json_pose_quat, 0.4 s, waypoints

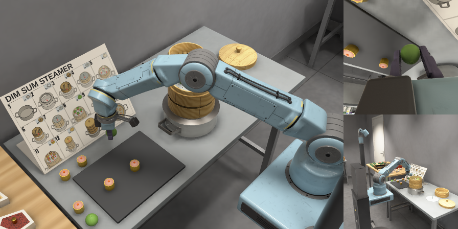R 656 318 90, 0 0 -100, 72 -69 0, 37. Base. Camera -119 817 1085, 49 -51 -70, -72 -70 1
{"arm": {"position": [0.656, 0.318, 0.090], "rotation": [0.000, 0.921, 0.391, 0.001], "gripper": 0.037}, "base": [0.000, 0.000, 0.000]}

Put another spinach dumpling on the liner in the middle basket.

{"arm": {"position": [0.614, 0.209, 0.180], "rotation": [0.002, 0.868, 0.497, -0.001], "gripper": 0.036}}
